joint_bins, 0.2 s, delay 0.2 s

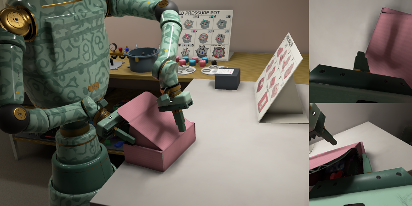R joints 37 35 -94 115 -9 -99 132, 413 -114 876, 93 3 -36, 1 -100 -5, 14. L joints 93 1 -122 71 100 -63 10, 537 2 888, 25 -1 -97, -96 -10 -25, 0. Torso joints 382. Base. Camera 1154 -1006 1480, -54 75 -38, 83 55 -8

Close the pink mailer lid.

120 129 124 136 124 115 132 33 118 123 128 113 126 132 120 0 129 128 128 128
